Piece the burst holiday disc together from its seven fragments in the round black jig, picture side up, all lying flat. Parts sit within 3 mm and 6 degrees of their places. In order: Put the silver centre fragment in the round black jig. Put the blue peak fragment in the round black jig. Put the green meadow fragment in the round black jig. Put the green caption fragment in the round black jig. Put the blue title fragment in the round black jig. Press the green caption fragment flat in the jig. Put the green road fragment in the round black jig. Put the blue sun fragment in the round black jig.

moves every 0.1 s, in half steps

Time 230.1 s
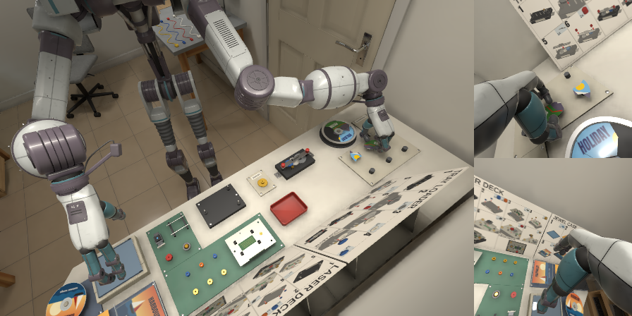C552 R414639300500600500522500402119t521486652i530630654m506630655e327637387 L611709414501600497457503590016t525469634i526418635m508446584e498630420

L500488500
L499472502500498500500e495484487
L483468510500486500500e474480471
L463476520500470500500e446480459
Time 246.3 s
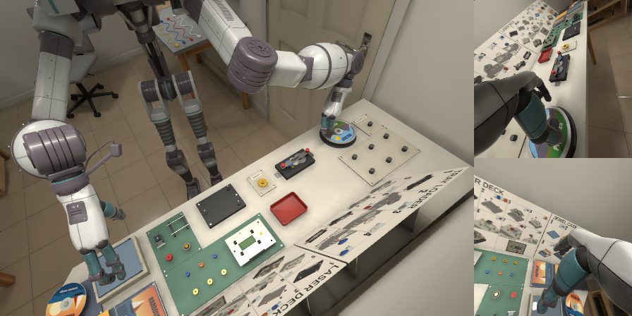C552 R414639300500600500522500402119t521486652i530630654m506630655e327637387 L568698437503600501541498591027t524475633i525409635m508446593e498600406

L426472582e511444491
L424470586500500503500e513448495
L425470587e523444502
L427474581e525448506
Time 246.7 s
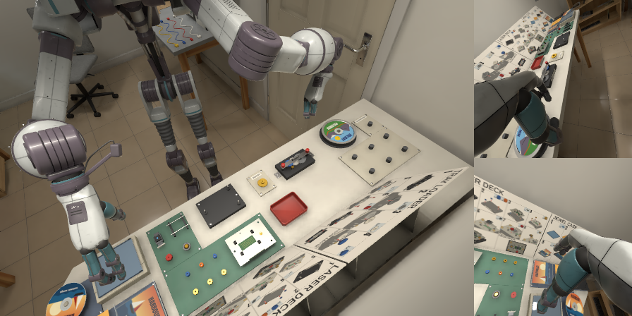C552 R414639300500600500522500402119t521486652i530630654m506630655e327637387 L554692454503600500541499591027t524475633i525409635m508446593e500589405

L433476573e509482504
L445480559e482540497
L460484545e465574494
L478494524502500501500e474558496
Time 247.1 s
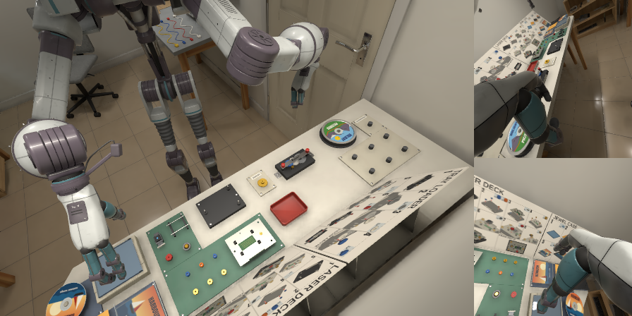C552 R414639300500600500522500402119t521486652i530630654m506630655e327637387 L544688465503600501541498591027t524475633i525409635m508446593e499593405

L493498507e488526499
hold
hold
hold
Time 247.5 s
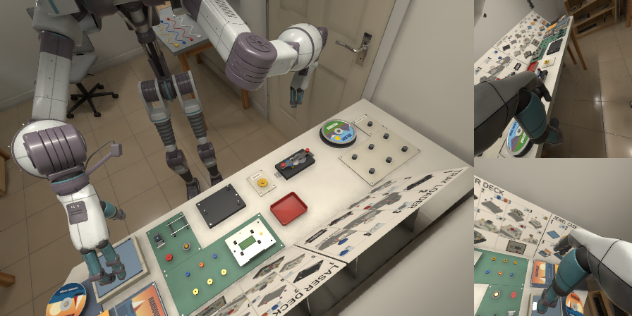C552 R414639300500600500522500402119t521486652i530630654m506630655e327637387 L543688465502600501541498591027t524475633i525409635m508446593e497596405

hold
hold
hold
hold
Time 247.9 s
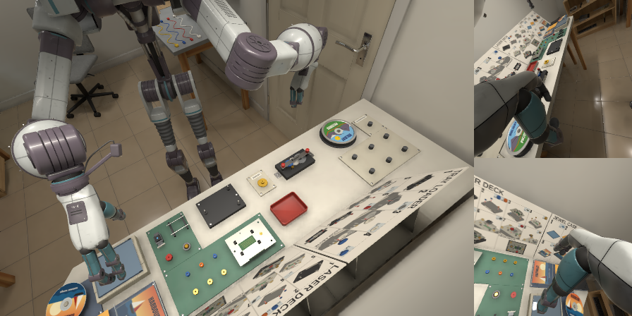C552 R414639300500600500522500402119t521486652i530630654m506630655e327637387 L543688465502600501541498591027t524475633i525409635m508446593e497596405

hold
hold
hold
hold
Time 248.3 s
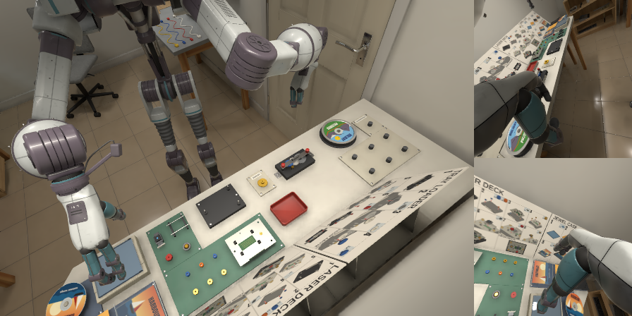C552 R414639300500600500522500402119t521486652i530630654m506630655e327637387 L543688465502600501541498591027t524475633i525409635m508446593e497596405

done
